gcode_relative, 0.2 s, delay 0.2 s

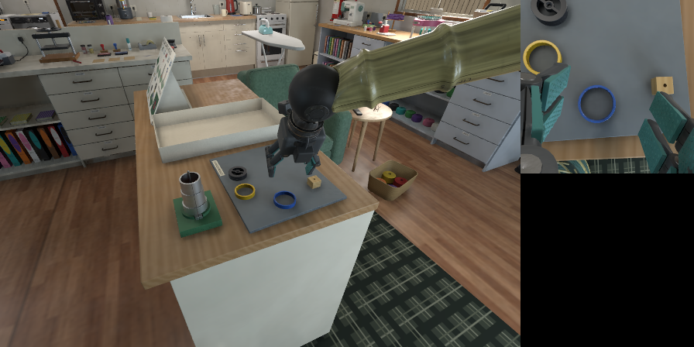R 582 -192 129, 45 -2 -89, -9 -100 -2, 79. Camera 110 -18 475, 78 -17 -60, -21 -98 0

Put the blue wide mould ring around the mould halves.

G91 G1 X1.9 Y12.7 Z-10.2 A-0.9 B-0.1 C0.2 S78.5
